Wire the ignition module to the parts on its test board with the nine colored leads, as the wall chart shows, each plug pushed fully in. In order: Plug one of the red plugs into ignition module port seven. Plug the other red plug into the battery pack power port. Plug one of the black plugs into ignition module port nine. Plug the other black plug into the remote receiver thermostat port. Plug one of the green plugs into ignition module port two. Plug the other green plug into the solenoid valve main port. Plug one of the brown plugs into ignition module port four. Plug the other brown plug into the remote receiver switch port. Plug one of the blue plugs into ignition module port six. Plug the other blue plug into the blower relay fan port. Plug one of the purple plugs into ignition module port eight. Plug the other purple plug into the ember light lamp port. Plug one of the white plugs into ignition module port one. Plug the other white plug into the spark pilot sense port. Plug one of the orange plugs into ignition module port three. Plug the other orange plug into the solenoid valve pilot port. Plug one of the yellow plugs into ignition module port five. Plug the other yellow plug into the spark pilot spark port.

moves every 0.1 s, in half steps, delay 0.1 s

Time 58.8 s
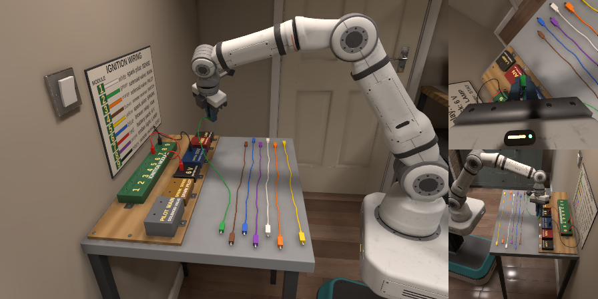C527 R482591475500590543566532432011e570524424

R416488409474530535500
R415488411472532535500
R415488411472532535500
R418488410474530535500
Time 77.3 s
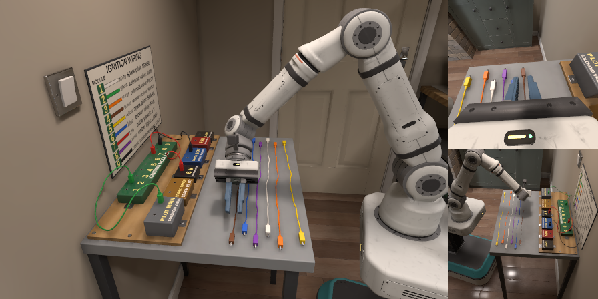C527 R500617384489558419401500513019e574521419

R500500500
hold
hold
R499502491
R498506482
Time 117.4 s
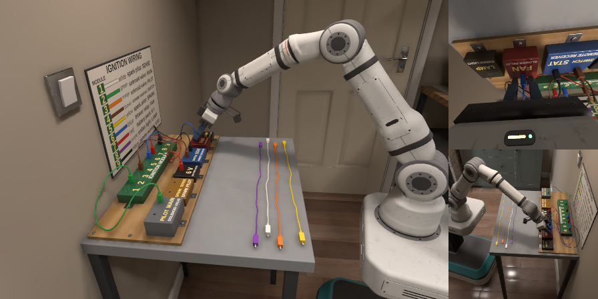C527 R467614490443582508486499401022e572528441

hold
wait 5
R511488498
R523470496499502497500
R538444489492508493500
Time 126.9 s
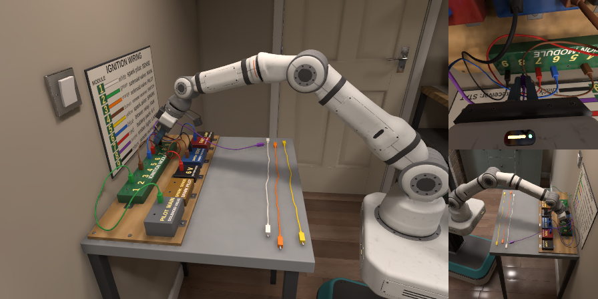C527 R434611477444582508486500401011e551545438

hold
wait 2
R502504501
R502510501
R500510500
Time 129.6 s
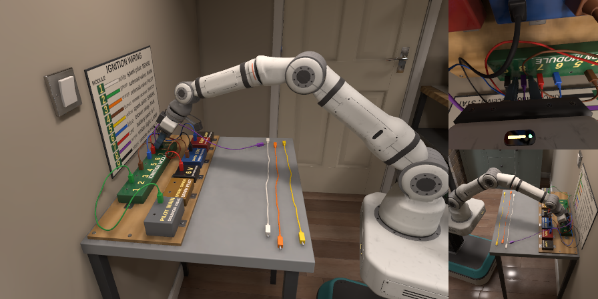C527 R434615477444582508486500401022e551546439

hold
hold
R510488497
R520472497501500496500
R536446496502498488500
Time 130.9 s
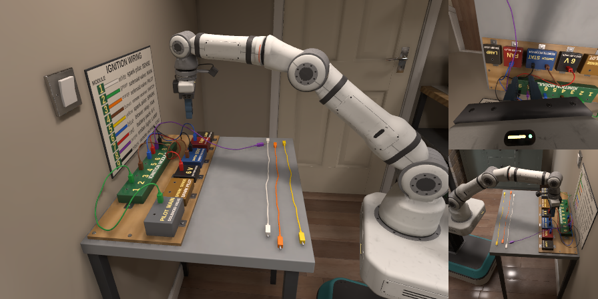C527 R468588479502600510505509401022e552544438

R610530530506486438500
R607542529506486438500
R603550527506486438500
R599558526508486439500
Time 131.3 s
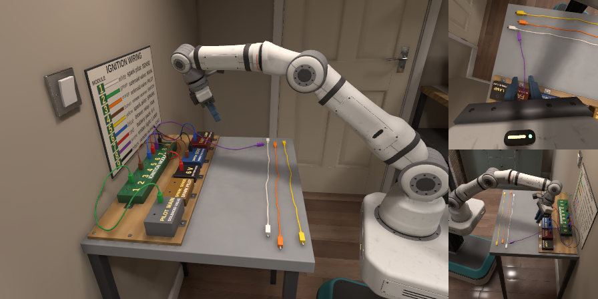C527 R492595485544588516520508402022e551546440

R593562526507486441500
R583562524503488450500
R571562522504490461500
R556554516503494475500
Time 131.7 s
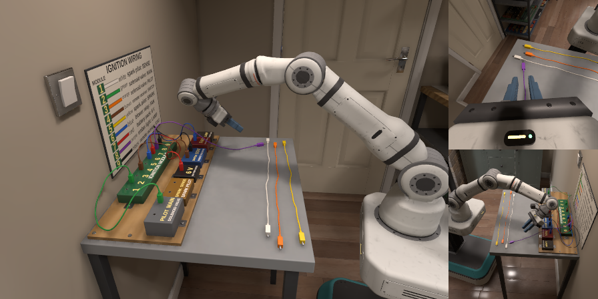C527 R511608491572564525531502405022e551547440

R541544511500498487500
R527530508
R515520506
R506510502
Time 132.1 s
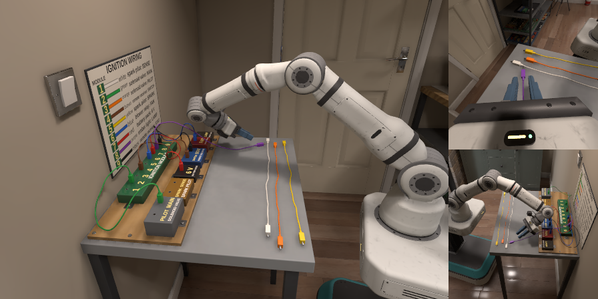C527 R519617493577558527533500405022e551547442

R502504501
hold
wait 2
R508502503
R517506506500502500500
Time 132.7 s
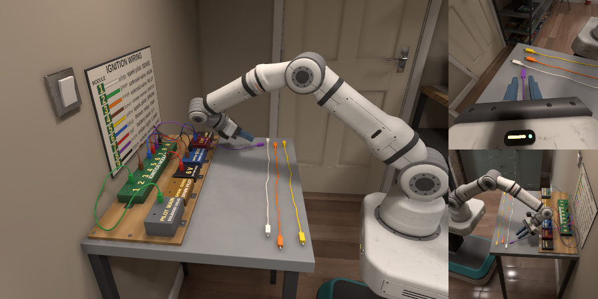C527 R519618493577558527533500405022e551547442

R528512510501504498500
R536518513501506498500
R534520512
R527522508500502500500
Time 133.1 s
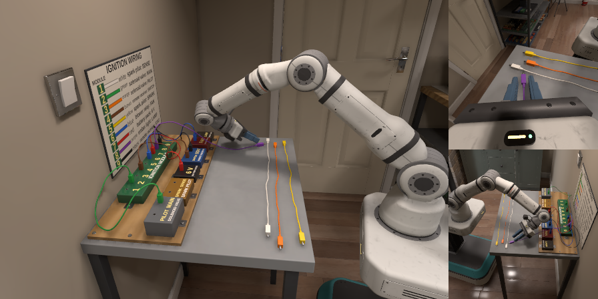C527 R526621496579557524530500404022e553546444

R516524504500502500500
R508524503
R504518501
R502510501
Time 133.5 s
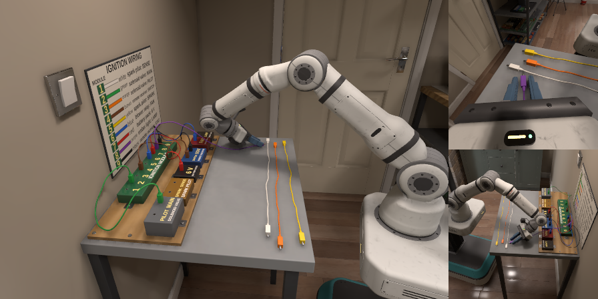C527 R529626497579557524529500404022e554546446

hold
hold
R502504501500500500479
hold
hold
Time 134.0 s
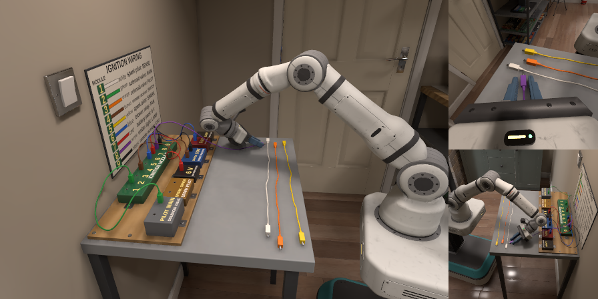C527 R529626497579557524529501404017e554546446

R501504498497500501500
hold
hold
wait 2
R499488497499502504500
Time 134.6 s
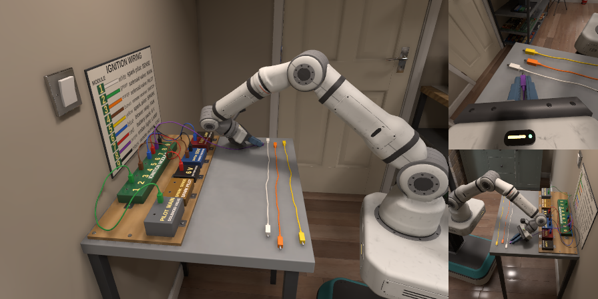C527 R529626497579557524529501404011e554546446

R495468496499502508500
R491436497499504521500
R482414498496506533500
R470404500496510545500
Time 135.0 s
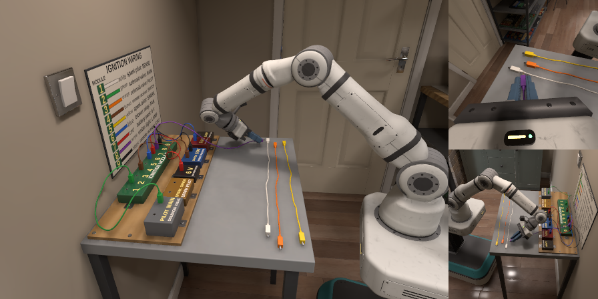C527 R527619496574563522527502404011e557541444

R456406503496512552500
R436414511496512556500
R417428518495512560500
R400446523494512562500
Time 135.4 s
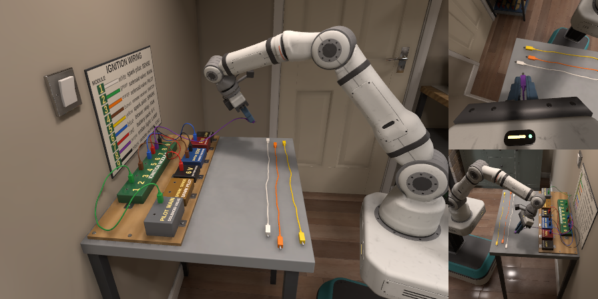C527 R518599497547587515517508402011e568531442

R390460528494514562500
R385470530496514563500
R382476531495514564500
R383484529495514564500
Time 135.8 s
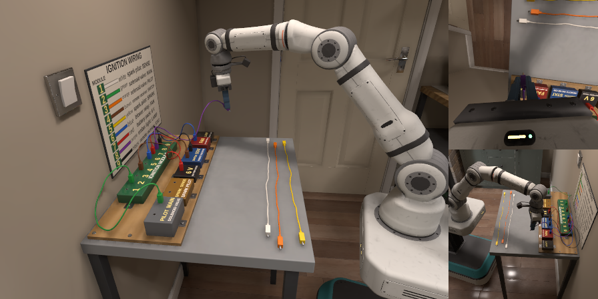C527 R494589503505600509503508400011e569533446

R387498529496512563500
R408526524496512558500
R438554518496512552500
R473578509499508538500
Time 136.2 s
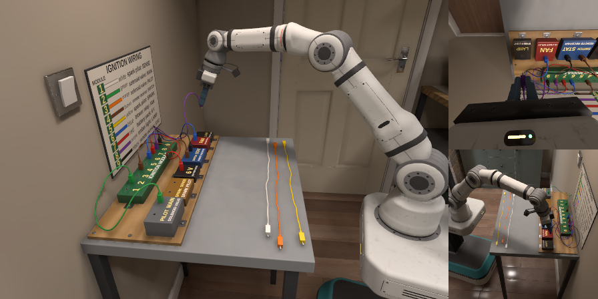C527 R471589508461592507491503400011e569534450

R499590502500506523500
R511584500498502510500
R513566499
R511544498500500500500
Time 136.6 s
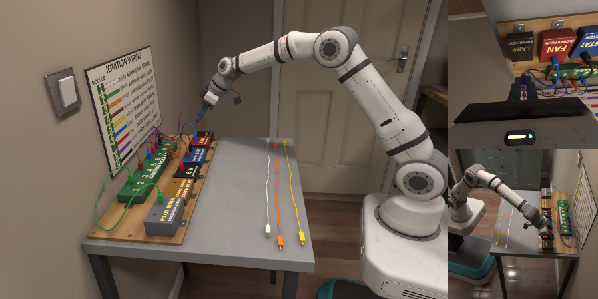C527 R468606510443582508486500401011e572533450

R507526498
R503512499
R501506498
R501502498
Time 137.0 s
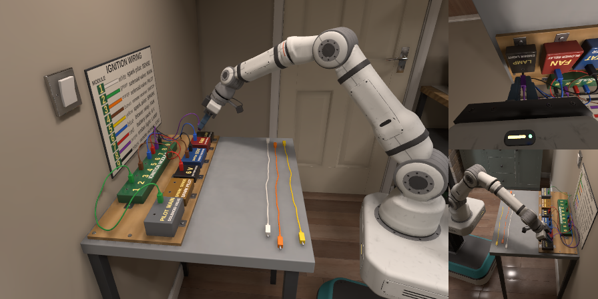C527 R470612510443582508486500401011e572533451

hold
hold
R500504500
R500510500
R500512500
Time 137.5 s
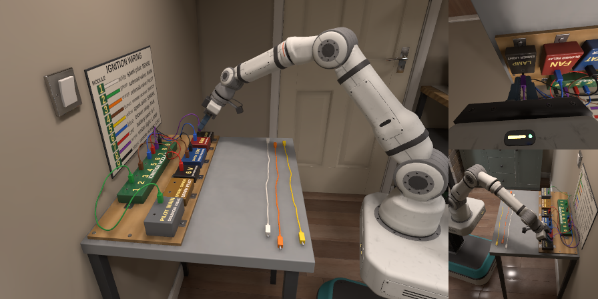C527 R470613509444582508486500401011e571533451

R501510498
R501508498
R501512498499500497500
R501520498498500495500
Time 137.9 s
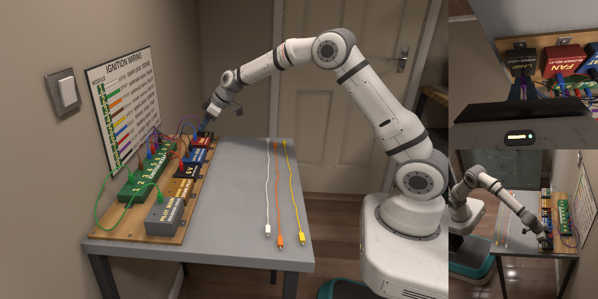C527 R470615510443582508486500401011e571534451

R501528498498500495500
R501536498496500492500
R500544500
R500546500495498490500
